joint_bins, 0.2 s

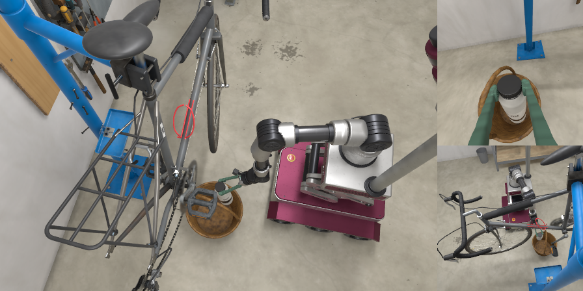R joints -13 82 8 103 3 -53 -4, 597 205 433, 69 23 -69, 23 -97 -9, 51. Torso joints 22. Camera 499 669 2229, 8 -36 -93, -98 -21 -1

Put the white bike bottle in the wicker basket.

122 140 124 109 125 139 122 112 128
